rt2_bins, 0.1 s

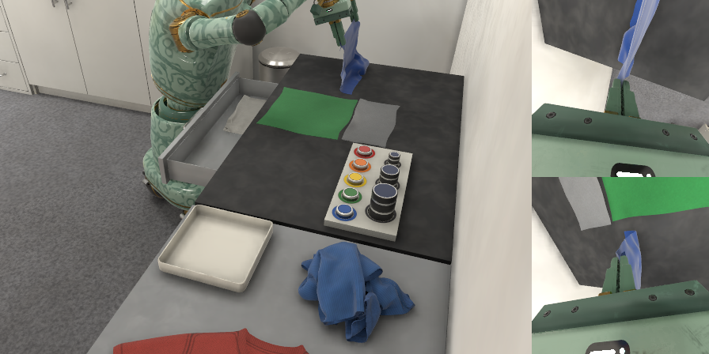R 640 -139 952, 36 0 -93, -93 -1 -36, 2. L 639 75 952, 37 0 -93, -93 0 -37, 2. Base. Camera 917 -1603 1553, -27 75 -61, 94 34 0

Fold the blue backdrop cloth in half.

0 122 128 122 128 131 128 255 123 128 122 128 131 129 255 128 128 128
